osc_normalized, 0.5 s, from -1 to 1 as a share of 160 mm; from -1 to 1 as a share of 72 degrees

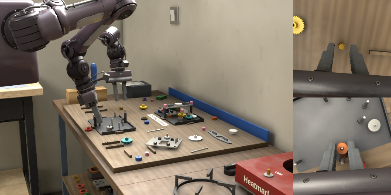R 361 -64 53, 31 -14 -94, -42 -91 0, 19. L 554 116 72, -5 -25 -97, -99 17 0, 26. Base. Camera -254 -1377 487, 52 82 -24, 84 -54 -1

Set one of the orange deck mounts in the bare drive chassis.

[-0.003, 0.000, -0.071, 0.000, 0.000, 0.000, 1.00, 0.000, 0.000, 0.000, 0.000, 0.000, 0.000, 0.52, 0.000, 0.000, 0.000]
